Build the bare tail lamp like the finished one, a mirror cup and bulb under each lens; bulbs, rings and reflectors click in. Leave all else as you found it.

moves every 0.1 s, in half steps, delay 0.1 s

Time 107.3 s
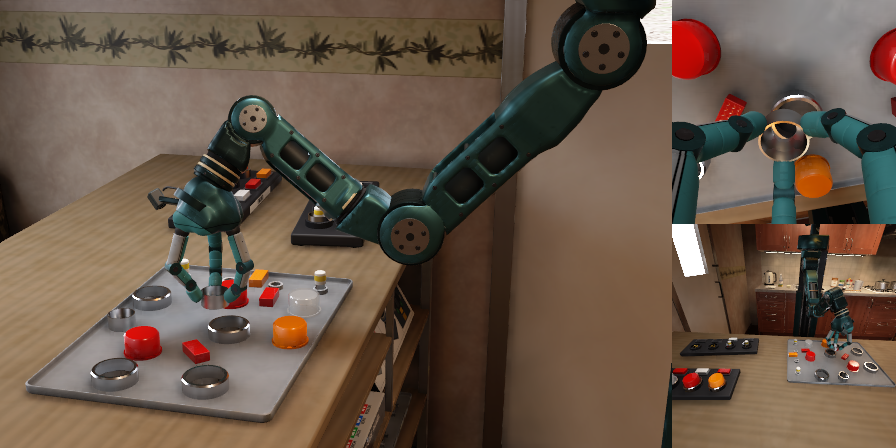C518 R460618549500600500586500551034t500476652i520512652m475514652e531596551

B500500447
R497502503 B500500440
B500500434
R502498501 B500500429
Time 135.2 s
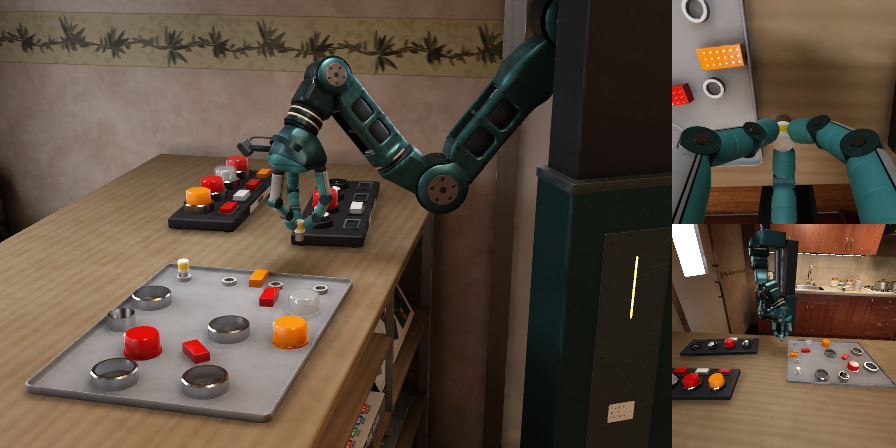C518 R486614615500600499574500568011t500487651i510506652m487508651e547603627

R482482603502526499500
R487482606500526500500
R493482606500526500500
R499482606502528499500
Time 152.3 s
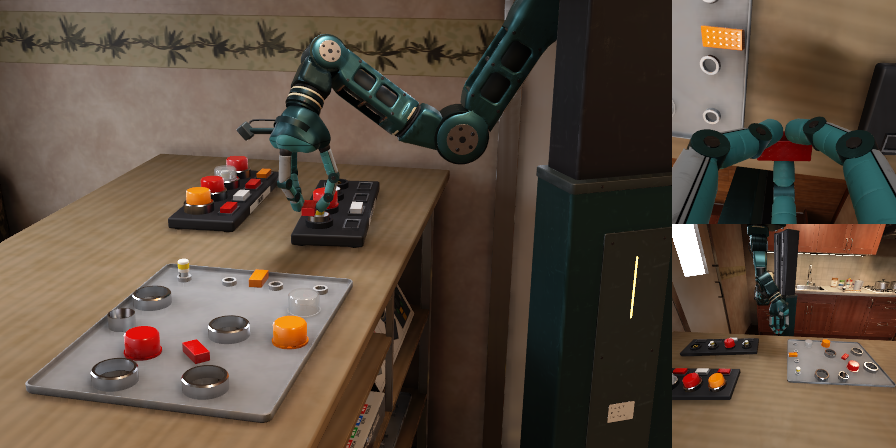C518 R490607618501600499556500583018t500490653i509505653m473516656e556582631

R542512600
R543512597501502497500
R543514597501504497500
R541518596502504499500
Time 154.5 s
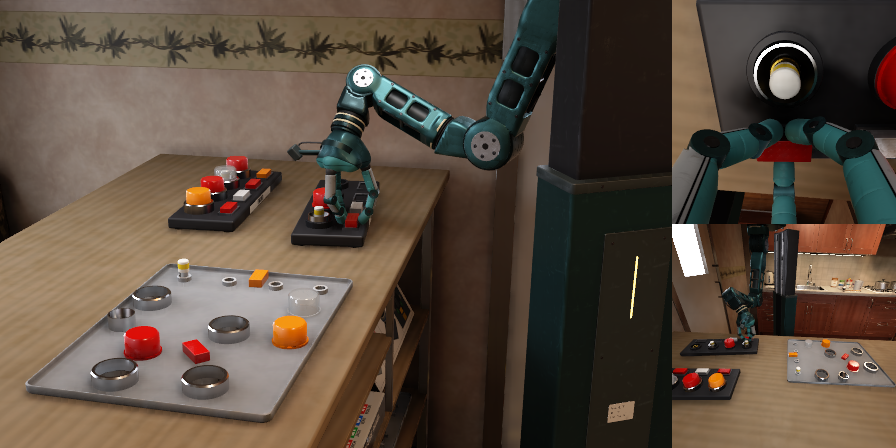C518 R507626657502600500559499581018t500490653i509505653m473516656e572588643

hold
Rm498501500
Rt500500499
Rt500499500
Rm498501500
hold
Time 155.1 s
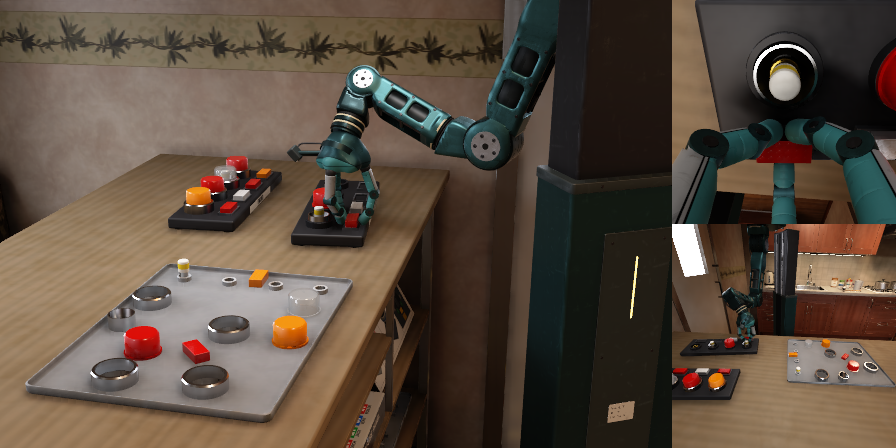C518 R507627657502600500559499581019t500490652i509505652m471517656e572588643

hold
hold
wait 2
R500496500
R498490501
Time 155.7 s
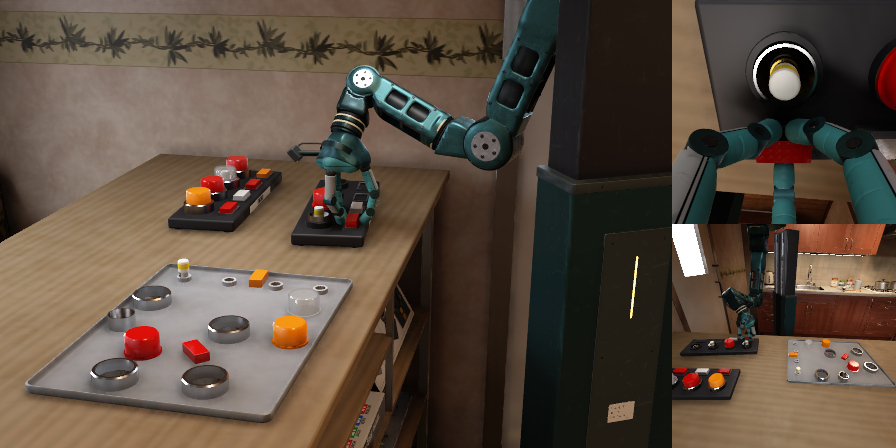C518 R507627657502600500559499581021t500489653i509505652m470517656e572588643

R498480501
R498476501t500501500m498501499
R500484500
R500494500500498500500
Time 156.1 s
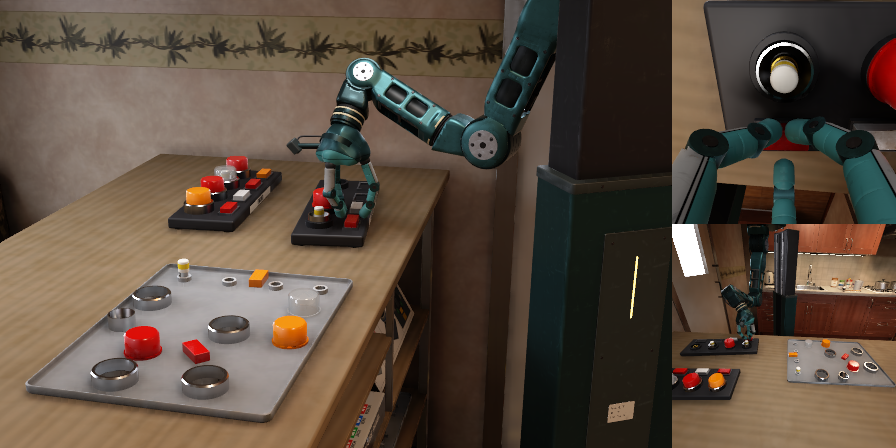C518 R506623657502600500559499581021t500489653i509505652m469518655e571588644

Rm498501499
hold
R502500499t500503500i498499500m508496498
R510500499501500502500t500505500i496497500
R516498499t500505500
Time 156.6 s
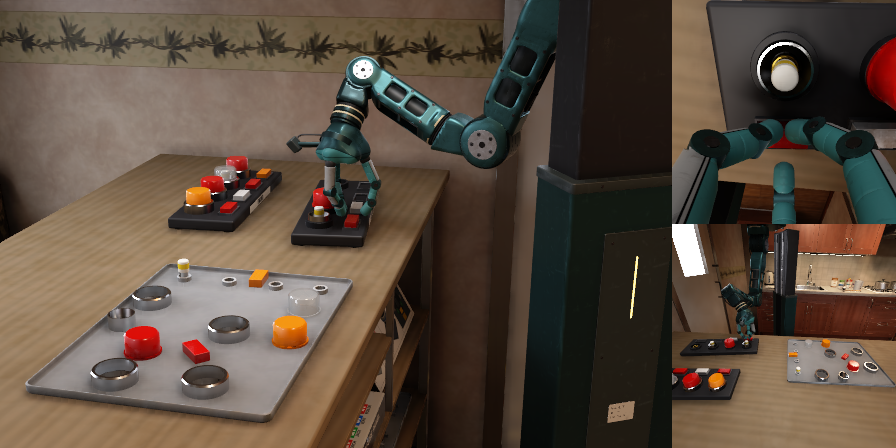C518 R507622657502600500558499581021t500490653i509505652m469518654e571587644

R518498498501500502500i496498500m506497500
R516498497501500502500m505497500
Rm505497500
Rm506497500
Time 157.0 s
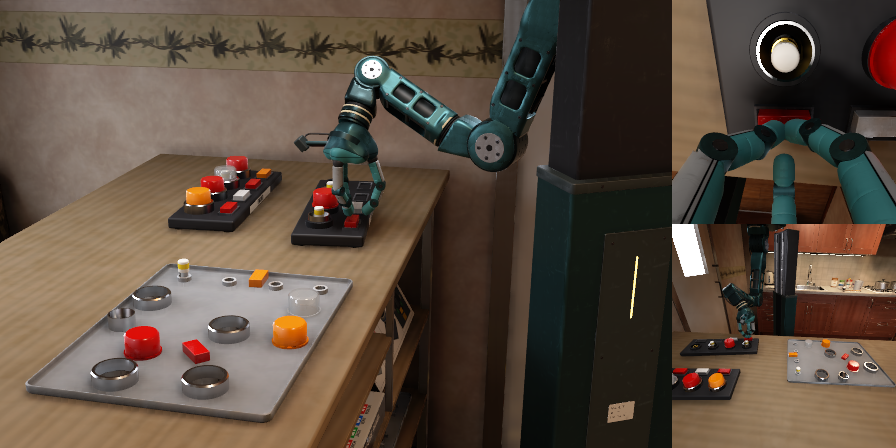C518 R510622657501600500559499581011t500493654i507504654m477513653e574589642

Rm505497499
Rm505497499
Rm505497500
hold
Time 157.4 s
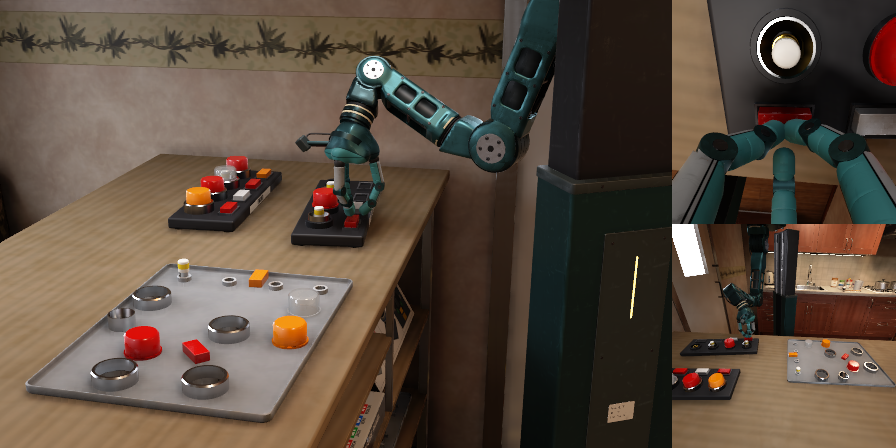C518 R510622657501600500558499581007t500493654i507504654m483510652e575589642

Rm504498500
Rm505497500
Rm505497500
Rm505497500
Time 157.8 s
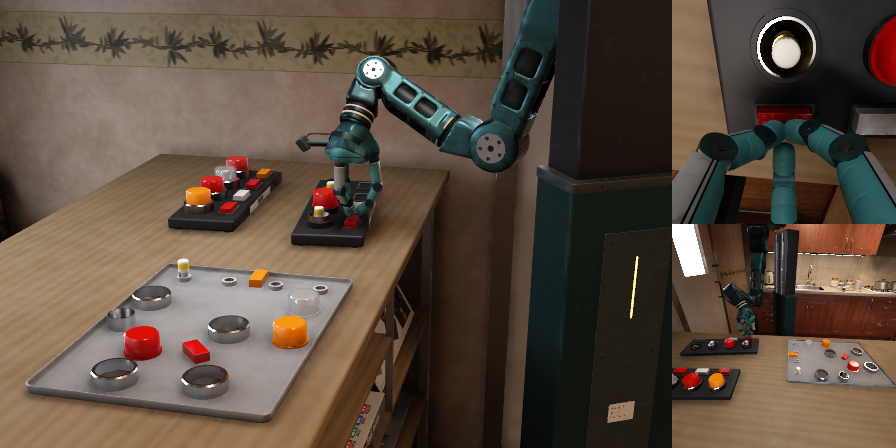C518 R510622657501600500558499581003t500493654i507504654m488507653e575589642

Rm505497499
R500502500m505497499
R501508502t500506497i493496496m505497497
R503512501m505497497
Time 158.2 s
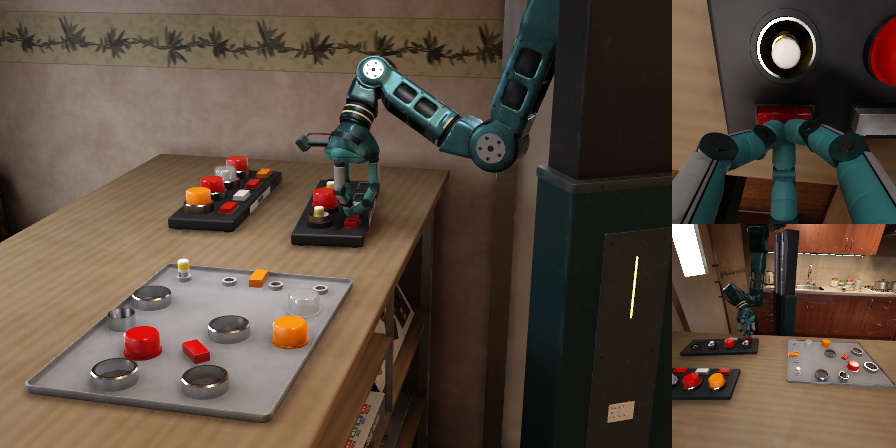C518 R510622657501600500558499581000t500493654i507504654m492505653e575589642

R502510499
R500504500i493496496
hold
R497502499
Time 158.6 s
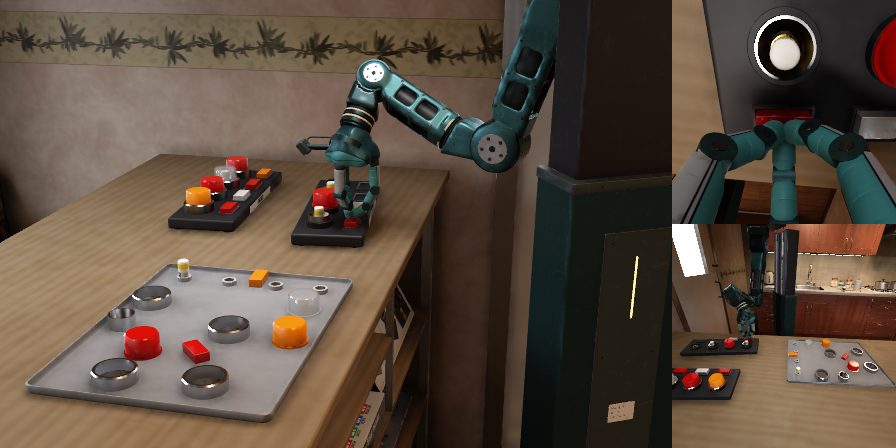C518 R510624657500600501558499581000t500493654i506504654m492504653e575589642

R496502499t500512493i485491490m513493492
Rt500527481i468481471m530482474
Rt500539466i456475447m542476451
R498500501t500540464i455474443m542476448
